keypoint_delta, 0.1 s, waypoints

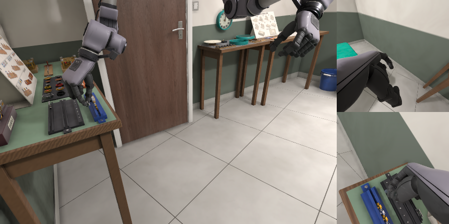R -301 263 614, -9 99 13, -57 6 -82, 0, tips 15 37 125, 21 54 126, 5 43 72, -11 40 64, -27 37 58. L 303 141 586, -63 77 8, 3 -7 100, 32, tips 15 -14 109, 24 -79 111, 5 -43 74, -11 -40 66, -27 -38 59. Base. Camera 1197, -3 47 88, 100 6 0

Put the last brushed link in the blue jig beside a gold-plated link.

R512504509502502491491498503t500501500i500498499m500500500r500500500l500500501 L499500500501500505501502496t500500500i500500500m500500500r500500499l500500500 B500500500
